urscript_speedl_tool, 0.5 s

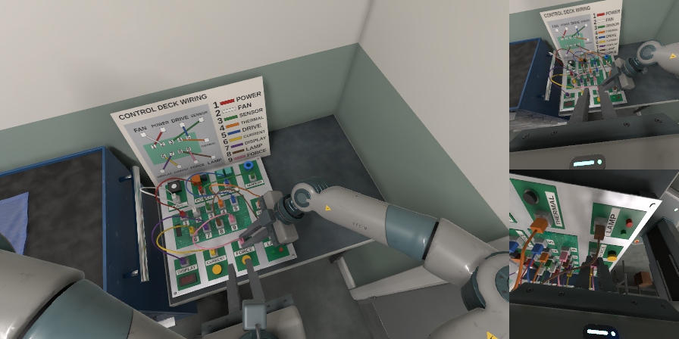R -61 732 188, -61 77 -19, 29 0 -96, 15. L -51 510 76, -20 71 68, 96 0 29, 22. Base. Camera 805, -4 87 49, 100 5 0

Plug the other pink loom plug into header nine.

speedl(in_tool([0.017, 0.000, 0.021, 0.00, 0.00, 0.00]), a=5) # right
rq_move(254) # right
speedl(in_tool([0.000, 0.000, 0.000, 0.00, 0.00, 0.00]), a=5) # left
rq_move(212) # left
set_base([0.000, 0.000, 0.000])
